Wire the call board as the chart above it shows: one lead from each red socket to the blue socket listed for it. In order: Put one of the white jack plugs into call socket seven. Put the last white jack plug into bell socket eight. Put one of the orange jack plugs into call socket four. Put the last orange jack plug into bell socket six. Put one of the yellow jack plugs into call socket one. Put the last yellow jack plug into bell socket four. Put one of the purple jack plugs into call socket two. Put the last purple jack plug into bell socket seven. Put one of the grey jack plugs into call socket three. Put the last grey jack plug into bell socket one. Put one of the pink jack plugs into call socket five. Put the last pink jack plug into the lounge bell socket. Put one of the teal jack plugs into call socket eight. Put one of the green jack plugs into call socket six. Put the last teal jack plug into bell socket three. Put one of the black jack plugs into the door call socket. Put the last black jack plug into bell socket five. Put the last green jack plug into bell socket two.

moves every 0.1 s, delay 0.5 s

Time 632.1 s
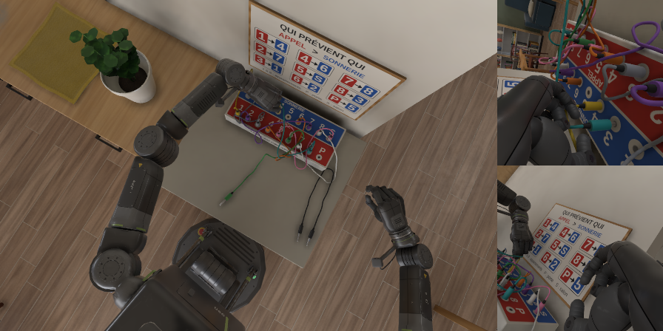C581 R588714264465560572473420554011t517529606i518565608m506543574r490541566l479539560e586673154 L518736346536586536429500571011t517471607i517435608m506456575r490460566l479461559e433694293

L498500499
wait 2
Lm501500500
hold
L499501499
L500504499
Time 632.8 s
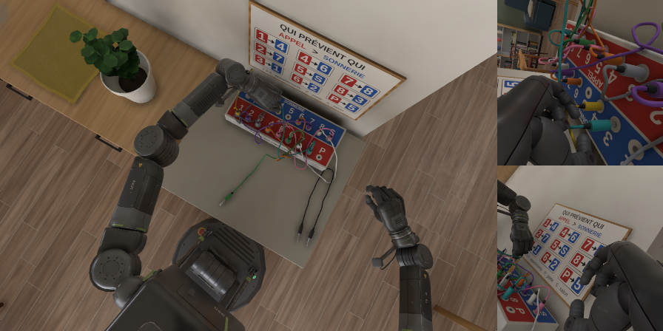C581 R588714264465560572473420554011t517529606i518565608m506543574r490541566l479539560e586673154 L518736346535587535429500571011t517471607i517435608m506456575r490460566l479461559e433693293

L500505499t500495500i501505500m499500500
hold
L499502500i501505500
Li500505500
L499501499t500499500i500505500
Lt500498500i500505500
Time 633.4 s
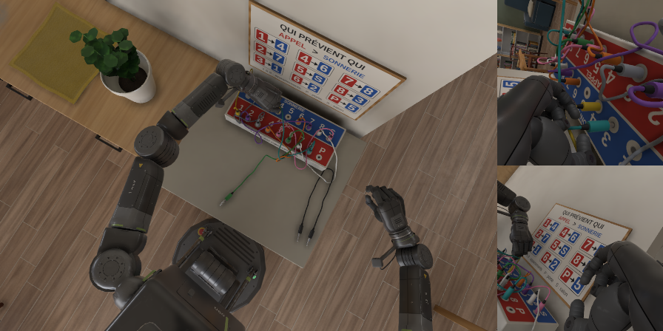C581 R588714264465560572473420554011t517529606i518565608m506543574r490541566l479539560e586673154 L518737346536586535429500571011t517471607i517435608m507456574r490460566l479461559e433694293

Lt500497500i501506500
Lt500497499i501506499
Lt500501500i501506499
Lt500499499i500502499
Lt501495498i501505497m500500498r500500498l500500499
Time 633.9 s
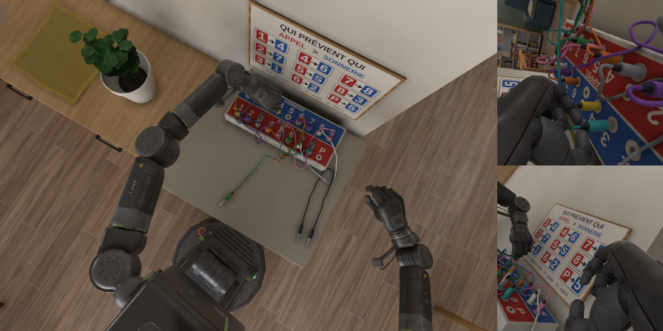C581 R588714264465560572473420554011t517529606i518565608m506543574r490541566l479539560e586673154 L518738346536586535429500570001t518466607i518443608m506457574r490460566l479461559e434694293

Lt501491496i502507495m500500497r500500497l501500497
L498504499m500500497r500500497
L498509499i500508495m500500497r500500497l501499497
L496514500m500500497r500500497
L496517500m500500497r500500497l500500498
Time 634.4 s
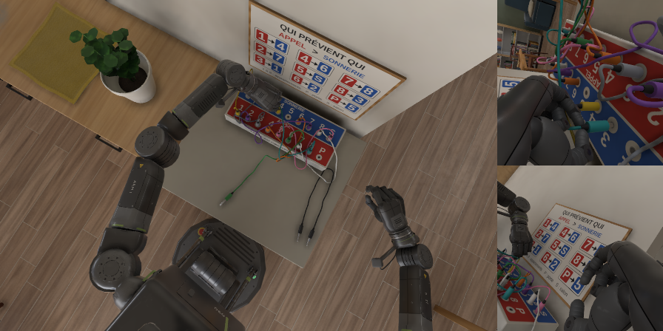C581 R588714264465560572473420554011t517529606i518565608m506543574r490541566l479539560e586673154 L518738346536586535429500570000t517465607i519448609m506457574r490460566l479461559e433694293

L497519500m500500497r500500497l500500498
L496522500
L496523500m500500497r500499497l500499498
L495523501
hold
